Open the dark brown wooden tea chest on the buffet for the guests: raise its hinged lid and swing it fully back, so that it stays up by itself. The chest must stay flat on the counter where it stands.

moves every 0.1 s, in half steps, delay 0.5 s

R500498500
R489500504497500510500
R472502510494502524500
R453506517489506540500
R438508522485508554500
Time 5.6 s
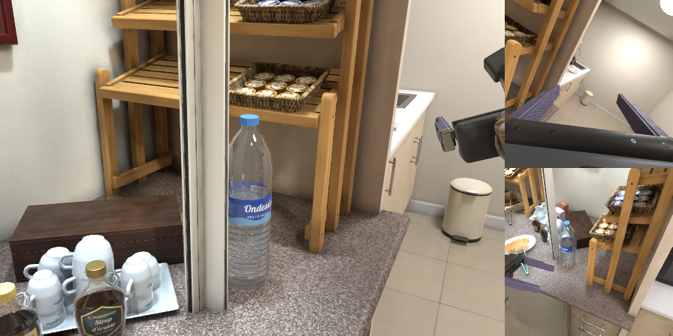C520 R590531410532507595589463473128

R432506523484510561500
R433502522484514563500
R437500519484518563500
R438498518484520563500
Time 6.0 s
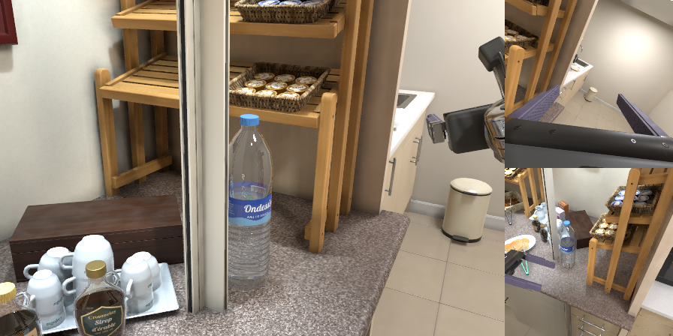C520 R586532411532514594592473473128

R440496517486522562500
R442494515486526560500
R442492515485528559500
R443492512484530557500
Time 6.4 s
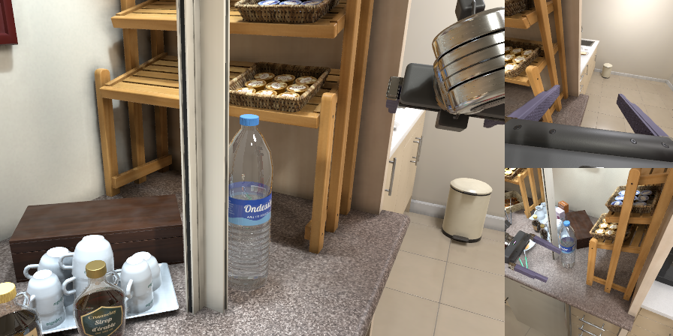C520 R572533416529539588593512464128

R443490512484532557500
R440488511484534555500
R440486511483536553500
R438488512483536553500
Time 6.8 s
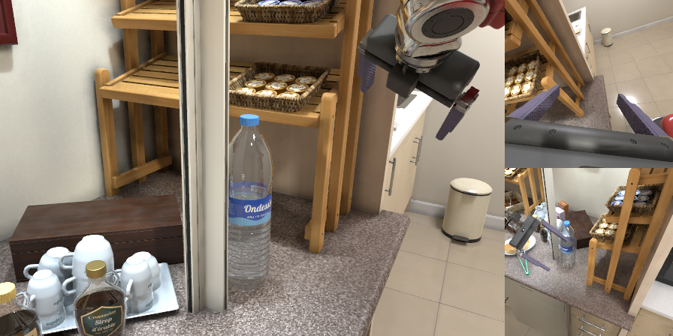C520 R559532419522560577571545445128

R436488512482538551500
R435488513480540550500
R430490512477540549500
R428488513476542547500
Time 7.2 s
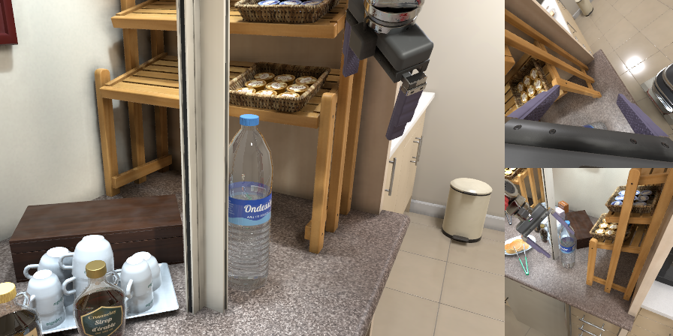C520 R546530422512576564532558425128

R427492516476542545500
R426494518475544543500
R422496520473544542500
R418502521469544539500
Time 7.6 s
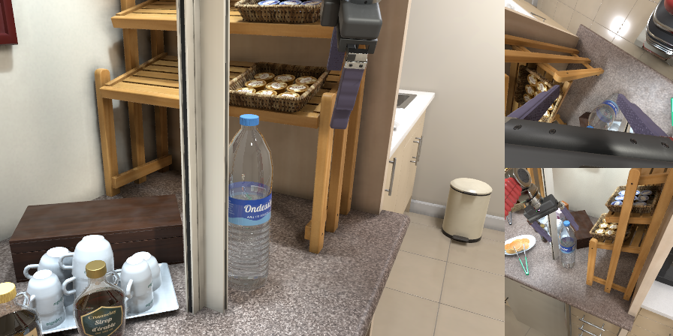C520 R533528425498586551487550414128

R417506524469546537500
R416510526468546535500
R416516526467548533500
R415522529465548532500
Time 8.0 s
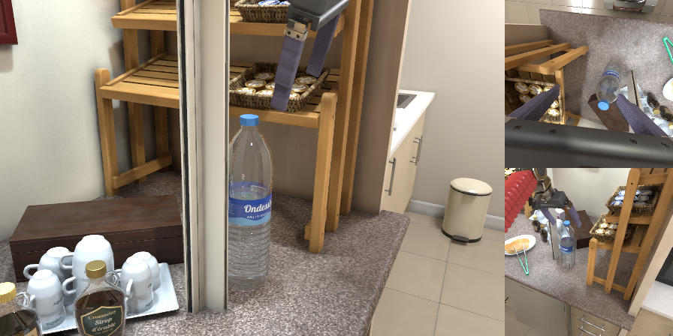C520 R516527428483592537447523419128

R415530531464548530500
R415536529463548528500
R415542529462548524500
R416548526459548523500
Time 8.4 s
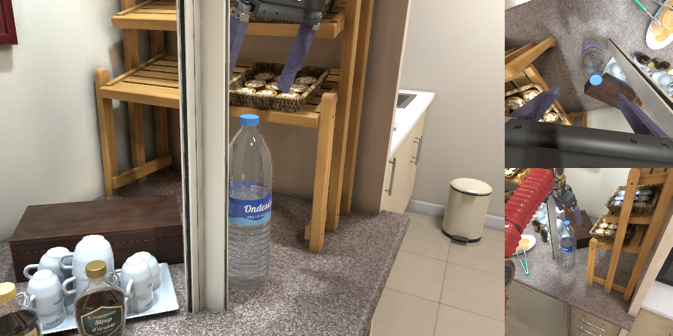C520 R499529433469592522420488441128

R419556523459550521500
R419560517458550519500
R419566510459550515500
R421568505458550513500
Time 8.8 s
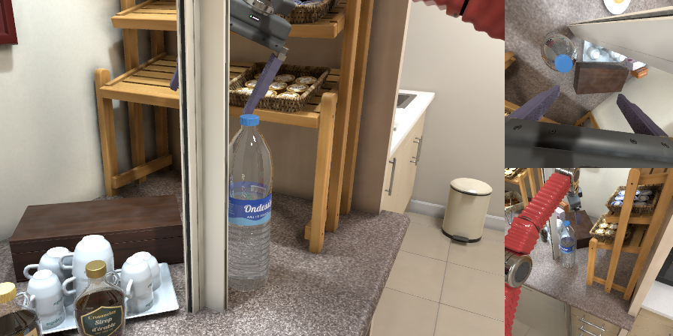C520 R480536439456589511411459480128

R426566495458546513500
R432564488461544510500
R445554484467538508500
R458540483474528505500
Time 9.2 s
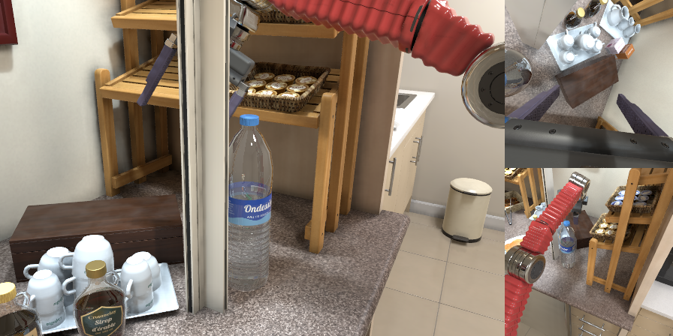C520 R463549444446584502419448527128

R476520487484518504500
R489510493
hold
hold
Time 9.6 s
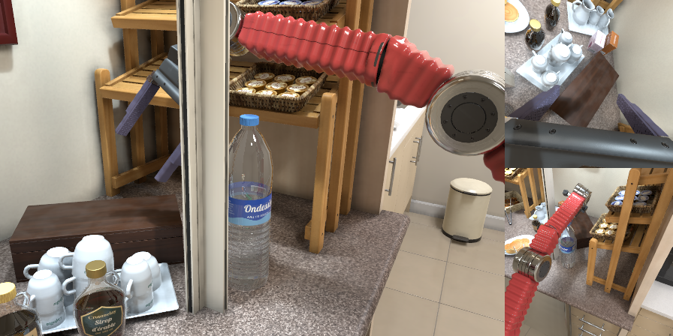C520 R447564443440580496438457566128

hold
hold
R502494499
R502492499
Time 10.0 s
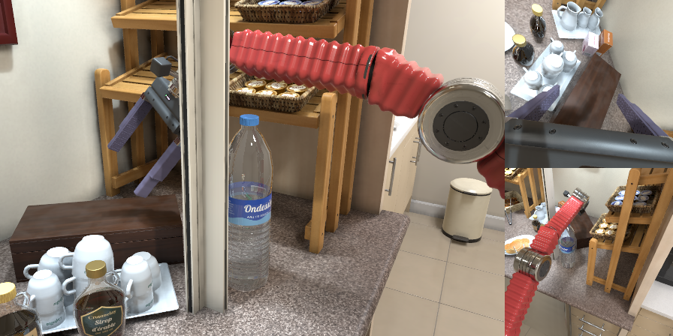C520 R443568441438578495447463577128

hold
hold
R503504503
R513538512
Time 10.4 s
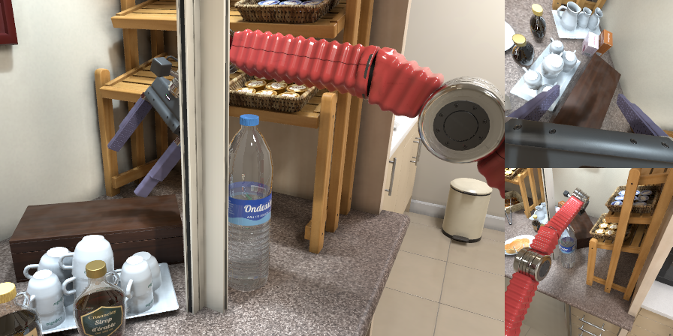C520 R443568441438578495447463576128

R525574523
R531594527499500503500
R530594525
R521588518
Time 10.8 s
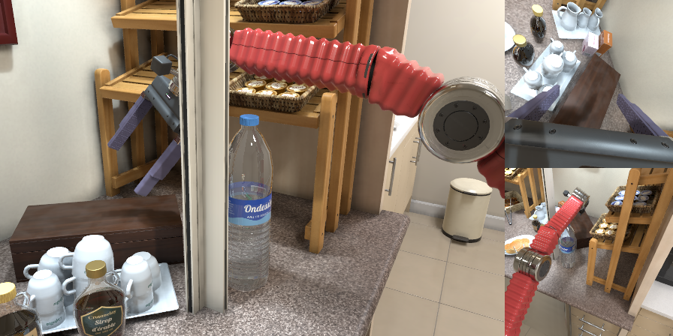C520 R443568441438578495447463576128

R512574510
R506550504
R502518506502500499500
R495458527509504497500
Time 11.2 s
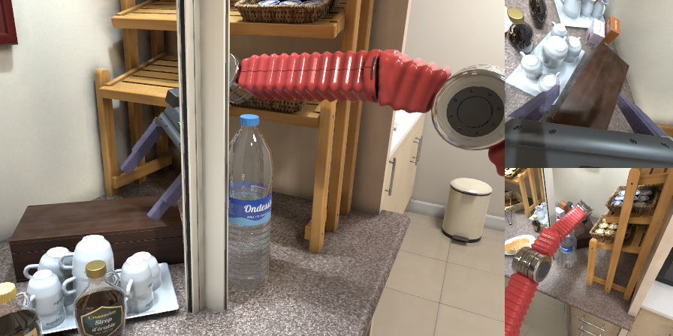C520 R448584445437578495447463576128

R489404551517508494500
R491386552522514496500
R495398544523518500500
R495410540524518502500
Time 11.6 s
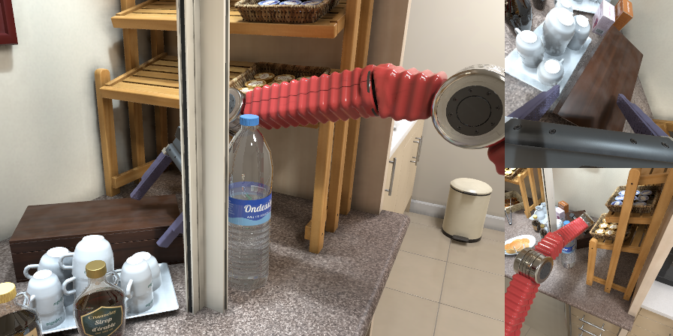C520 R450598448437578495448462576128

R495420544525518504500
R494428547524516508500
R495432551523516511500
R494440555523516511500
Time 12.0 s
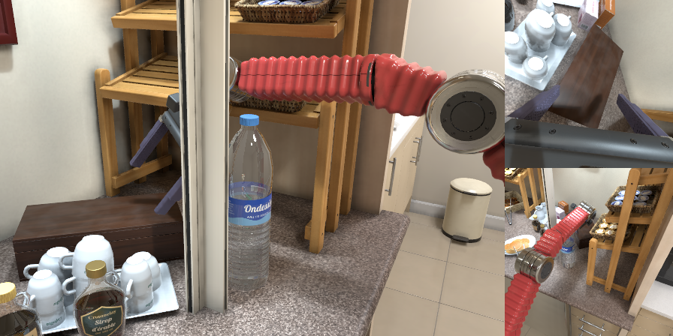C520 R448578458439579511453453575128

R492444556523514511500
R491454557522514513500
R491458558523512515500
R492468554524510513500
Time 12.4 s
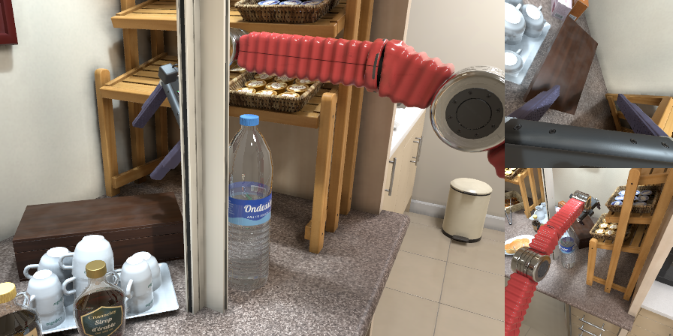C520 R447564466439573529463440571128

R493474551523508511500
R492480543520506510500
R493484539516504509500
R492488531513502506500
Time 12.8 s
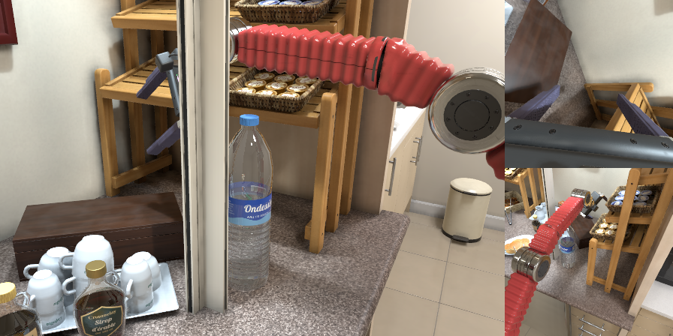C520 R445554478437562547476427564128

R494490524510502505500
R498492511507502502500
hold
hold
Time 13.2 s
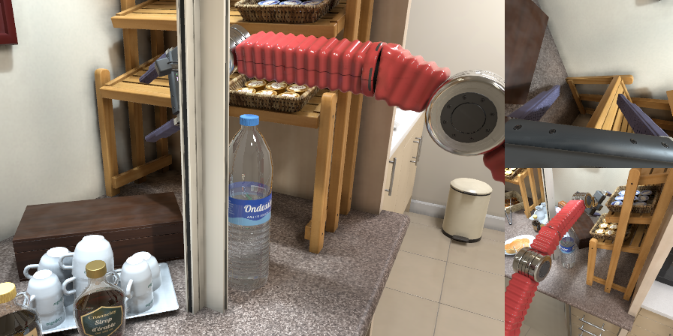C520 R443549489435549559485416553128

hold
R498504475495498498500
R495516451487498494500
R500532436476500492500
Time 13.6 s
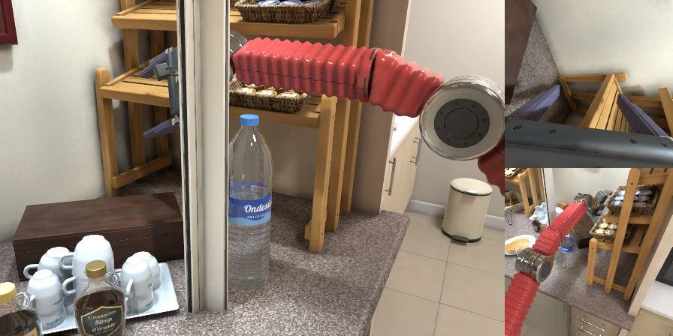C520 R442548493435543562487413548128

R509548435469500490500
R514554440465502491500
R518558449464504494500
R521558458464506494500
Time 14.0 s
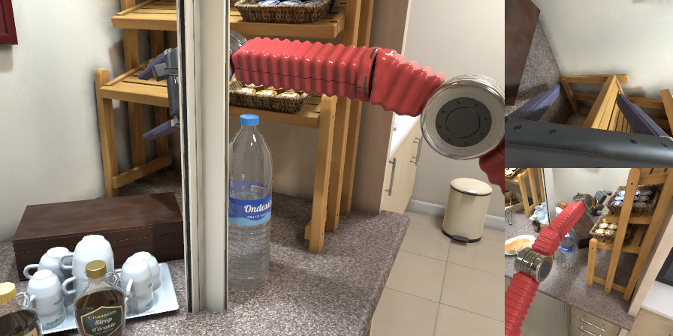C520 R442549489435546560486414550128

R524556461463506492500
R524556461463506492500
R522554462464506494500
R522554462466506493500
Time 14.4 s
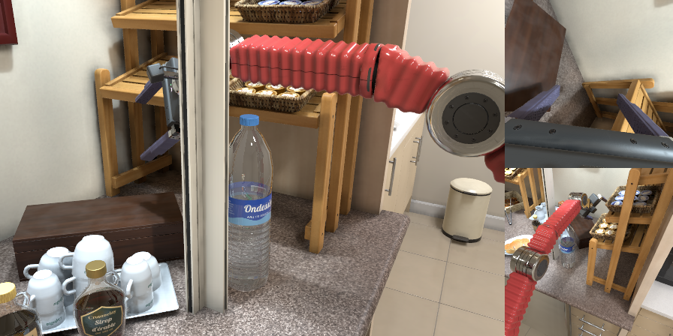C520 R444561475439564547482431570128

R522552462466504493500
R521548463466504495500
R519542465469504496500
R515536471475504496500
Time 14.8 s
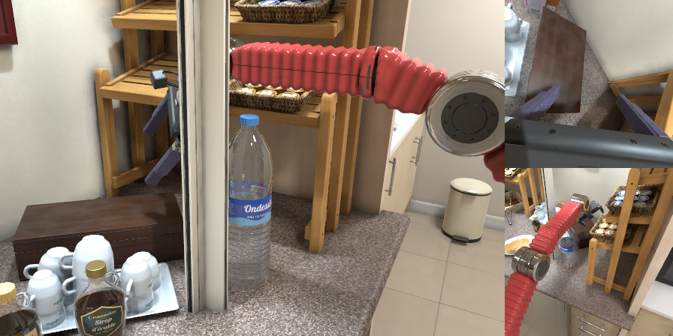C520 R448572468444576533483450585128

R510526481482502496500
R507514489
R503502497496500499500
hold
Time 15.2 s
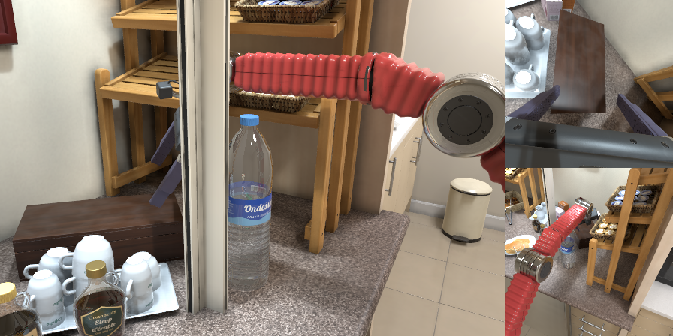C520 R452584460448584515485473595128

R501498502500500500500
R500500500
R500518500497500499500
R500536500
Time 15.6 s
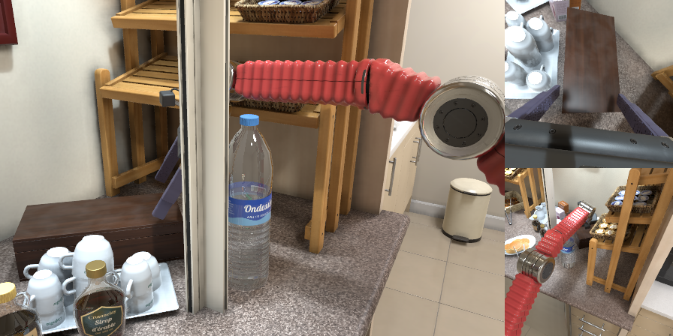C520 R454589457450586507486484598128

R501542502496500499500
R500534500496498499500
R501526502
R500514500500500500500
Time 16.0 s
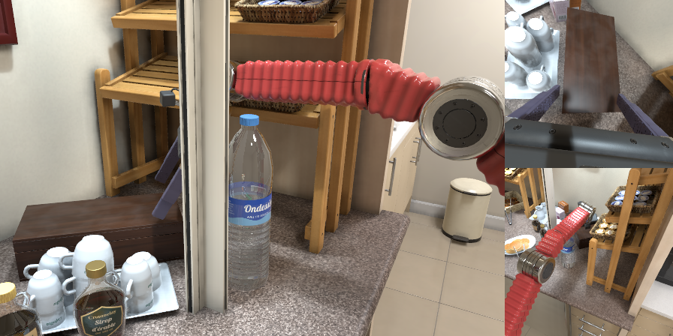C520 R454590457450586506486485598128

R501514497499500498487
hold
hold
hold
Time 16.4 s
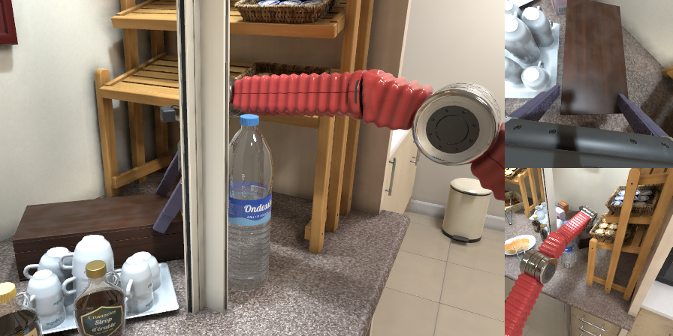C520 R454597457450587503485488598128

hold
hold
hold
hold
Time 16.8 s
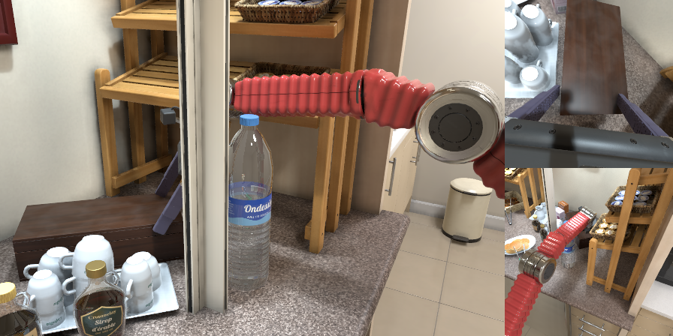C520 R454598458450586505485485598128

hold
hold
R501512502493502498495
hold
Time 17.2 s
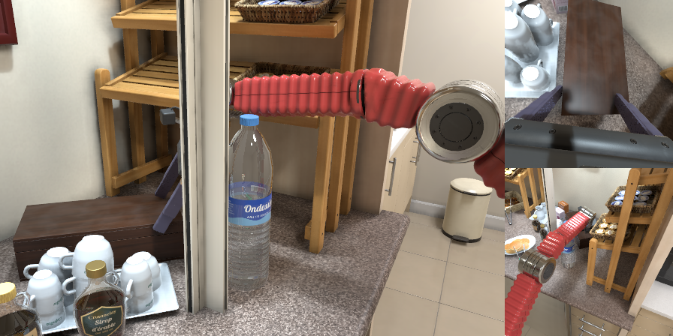C520 R454598457450586505484485598117

hold
hold
hold
hold
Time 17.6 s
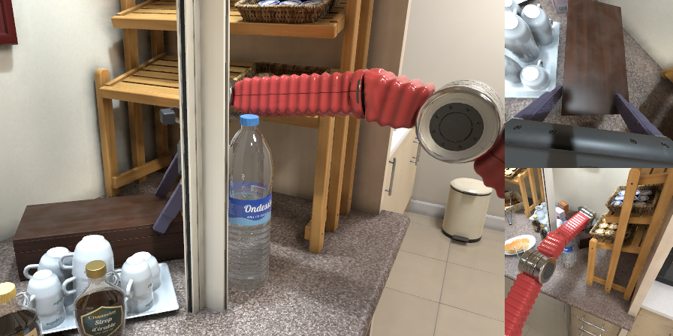C520 R454598457450586505484485598117

hold
hold
R503514501493502498494
hold
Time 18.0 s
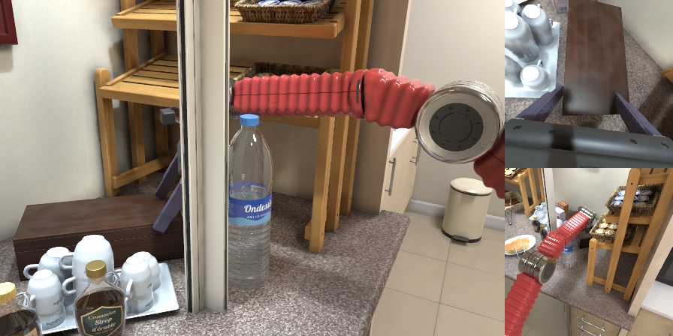C520 R454597457450586505484485598113

R503514501
hold
R503512501
R503508501492504495500
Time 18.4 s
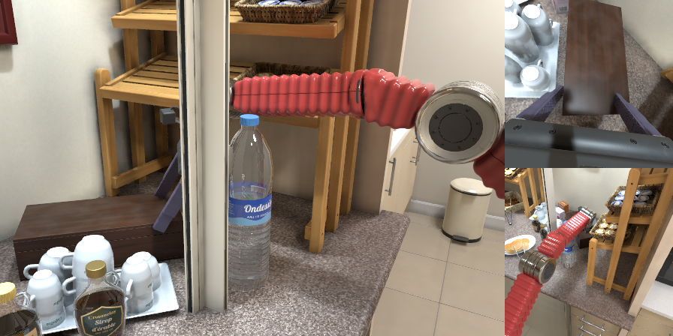C520 R454597457450586505484485598111

R501504502488504491500
R499502504487504488500
R499502504488502490500
R501504502492502495500
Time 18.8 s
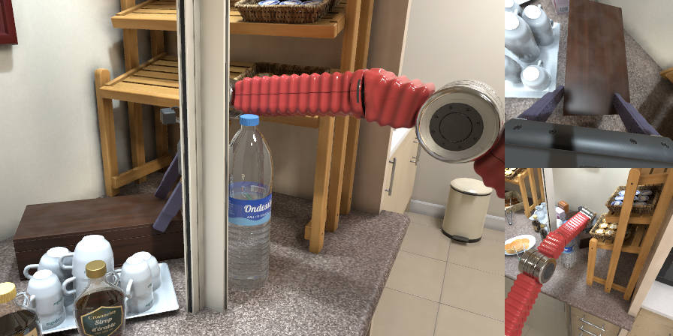C520 R454597457450586505484485598109

hold
hold
R501488497
R504468492
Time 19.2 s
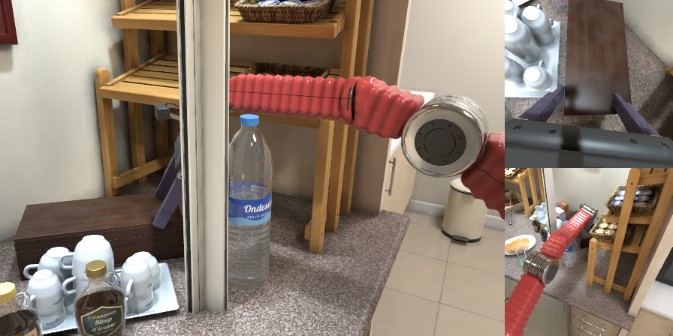C520 R454597457455589501484491598108

R513442483
R523424475500500500460
R530414466499502498460
R534418458499506496460
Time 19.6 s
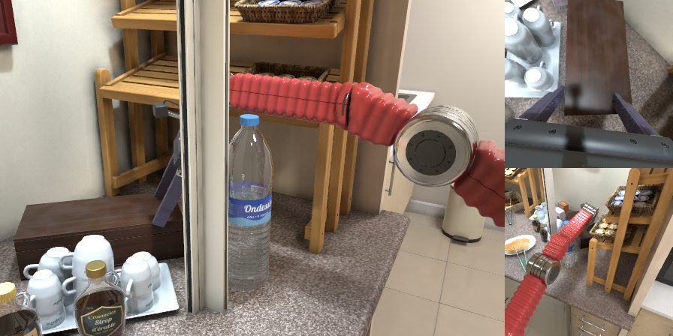C520 R454596457456590500484493599107

R540418458496506495500
R547418460496506495500
R550420463495508498461
R550420463494508500500
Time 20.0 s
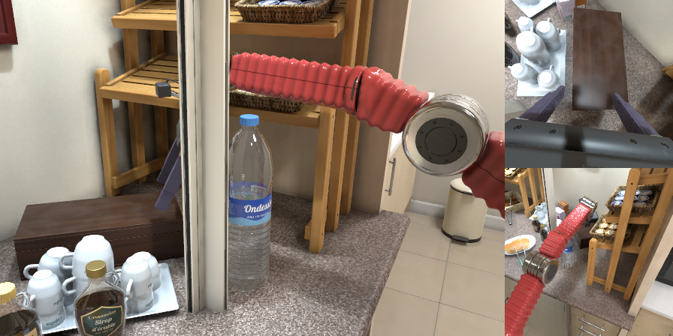C520 R458582452457590499485494599107

R550422463494508500500
R550422461494506500500
R549422459496506501500
R549424459496506501500
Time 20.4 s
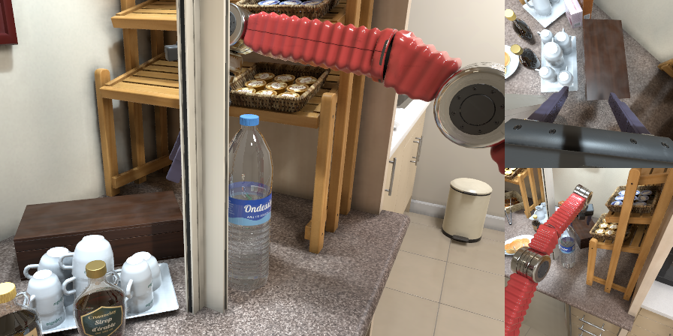C520 R465567445459591499490496599086

R553424459496504501500
R560430466499502503500
R565438474500504500500
R565448481501504497500
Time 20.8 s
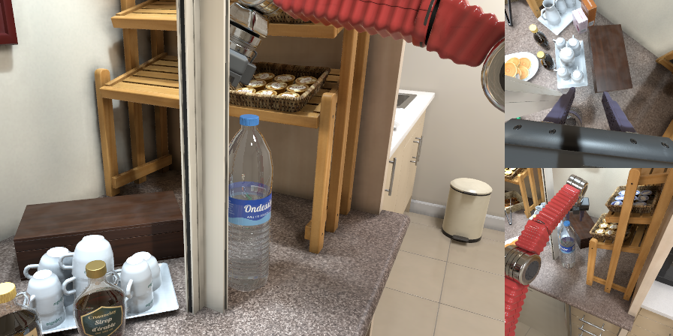C520 R477549436458591498496500600060

R556464490
R545478496503500497500
R526490501
hold
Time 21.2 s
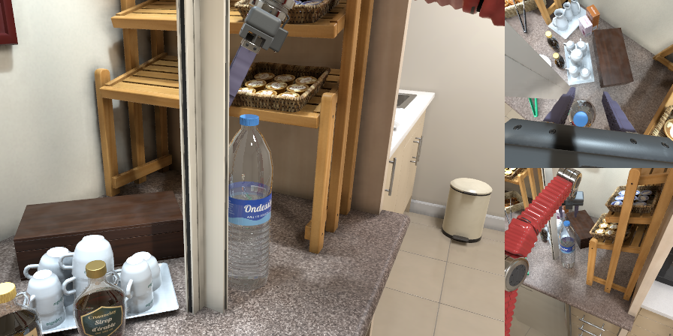C520 R488536429456590498498501600060

hold
hold
R500522500500500500496
R500544500
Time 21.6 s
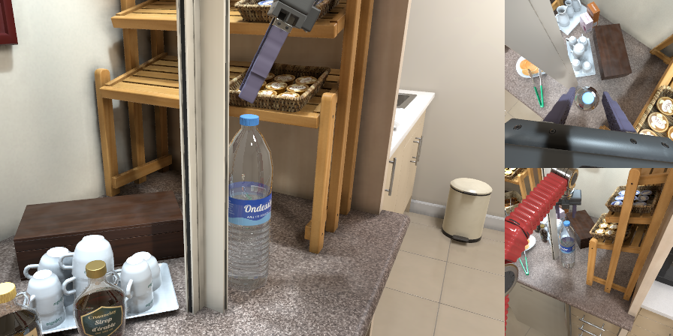C520 R499530427458591500500500600060

R500548500
R502538499
R502528499
R502518499500500500496
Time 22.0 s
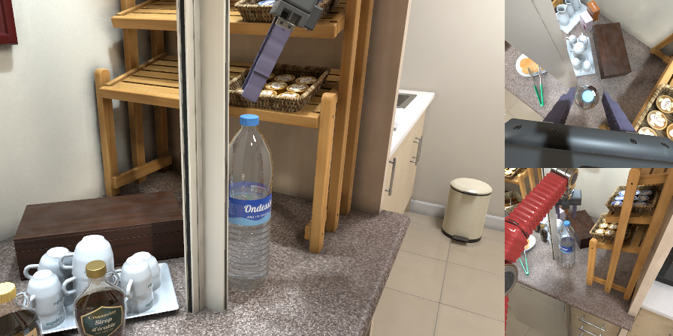C520 R499530427458591500500500600060

hold
R501500502500500500496
hold
R500498500500502500496
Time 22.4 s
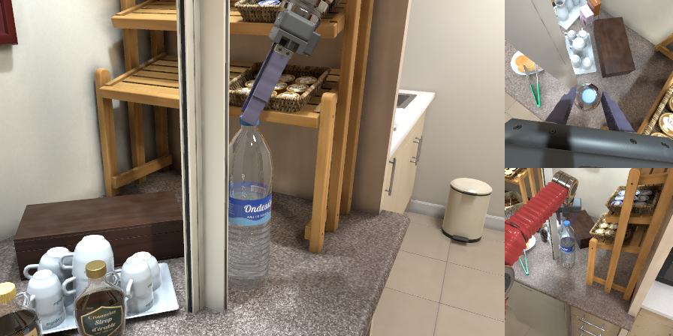C520 R499540427458591500500500600056

hold
R502498499500500500496
hold
R500496500500500500496
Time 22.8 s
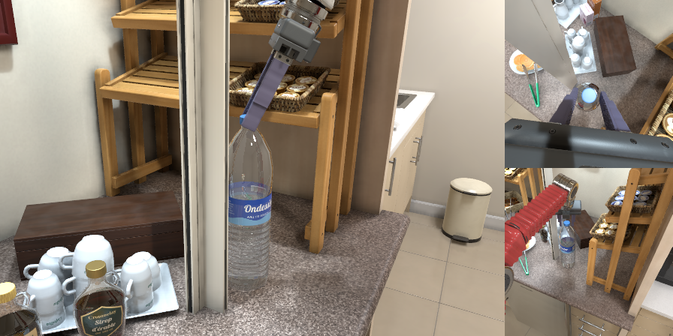C520 R499542428458591500500500600048

hold
R500498500500500500496
hold
R502498499500500500496
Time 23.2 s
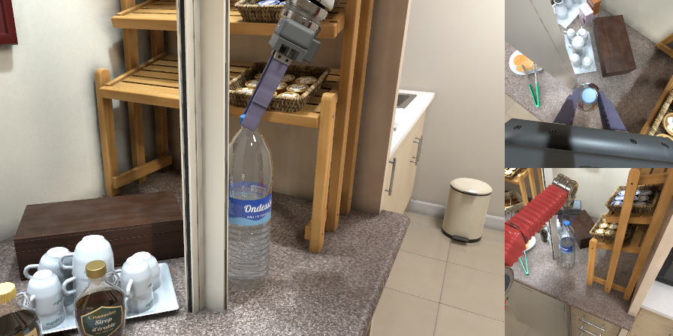C520 R499542427458591500500500600040

hold
hold
R500498500500500500496
R500494500
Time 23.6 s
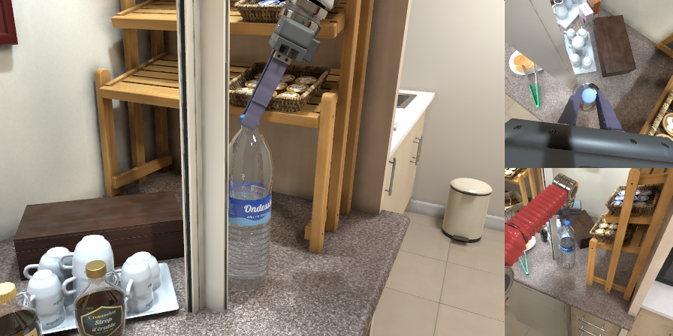C520 R499542428458591500500500600032

R500488500
R502482499
R502472499
R502472499
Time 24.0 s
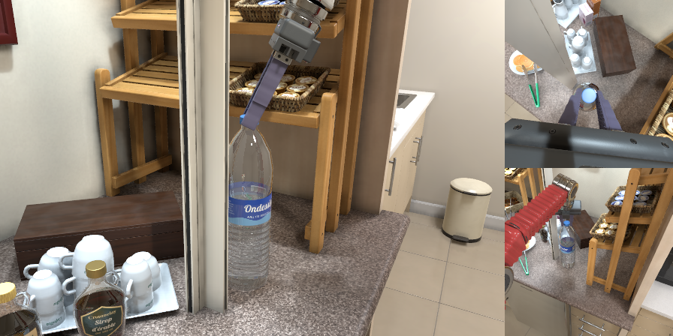C520 R499542427458591500501500600031

R502480499
R504482499
hold
hold
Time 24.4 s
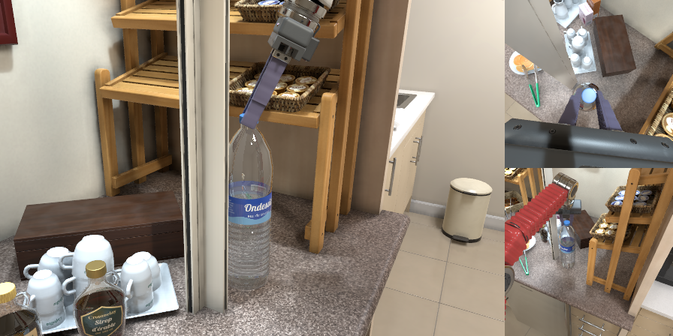C520 R499541428458591500500500600031

hold
R504492505
R509492512
R514492521
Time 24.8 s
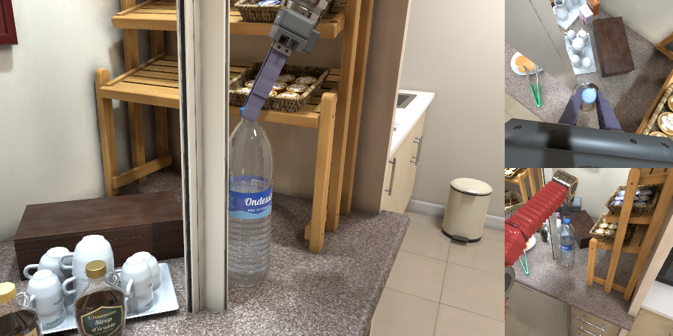C520 R499538427458591500500500600031

R518490526
R516492528
R516496526
R514500521
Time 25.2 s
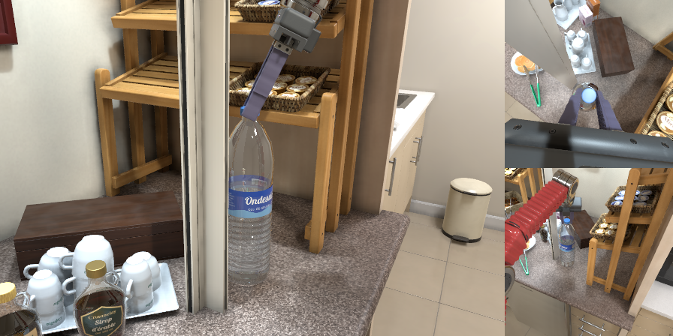C520 R499538428458591500500500600031

R511502513
R506502506
R503502501
R502502499
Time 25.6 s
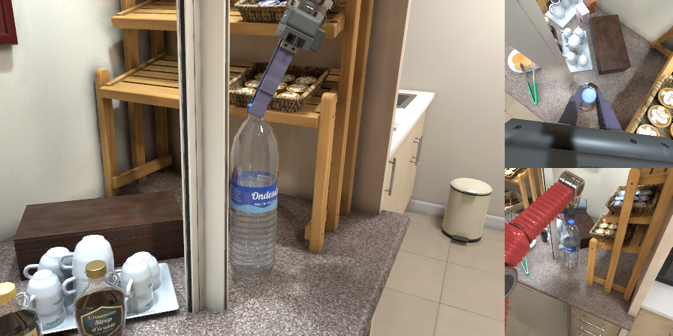C520 R503538434458591500500500600031

R500506500499500503527
hold
R502500499500500500500
hold
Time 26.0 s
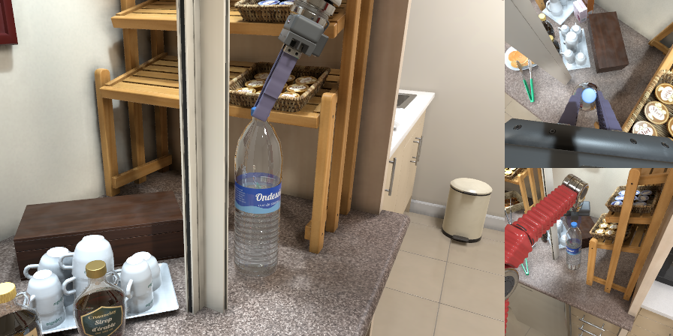C520 R504540436458591500500500600031

hold
hold
hold
hold
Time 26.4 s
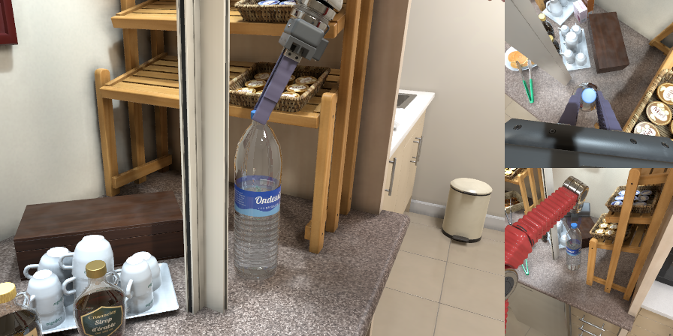C520 R504542436457590500500500600033

hold
hold
hold
R492484496
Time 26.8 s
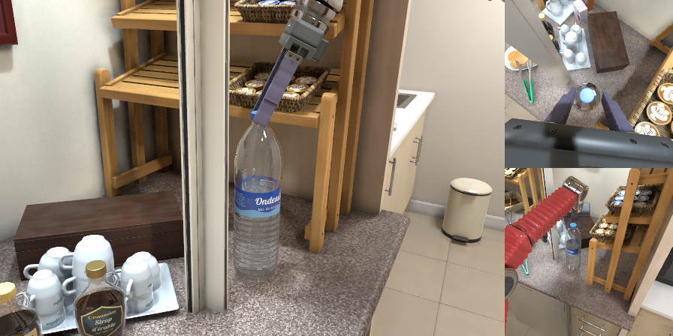C520 R504542436458591500500500600058

R482470496
R456470497
R434482500500498500460
R422520503503492497460
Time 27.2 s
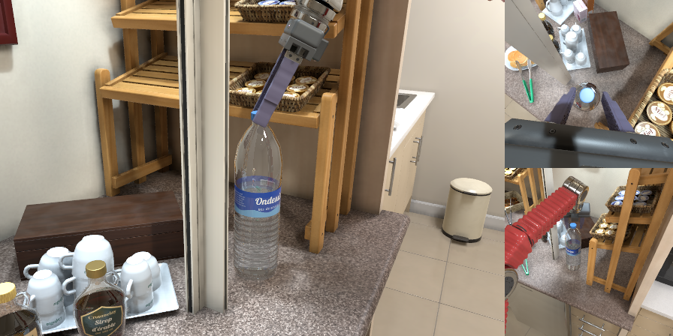C520 R504542436458591500500500600058

R424556506507486495460
R426580507510482492500
R431584508512480491500
R432584512512480493460
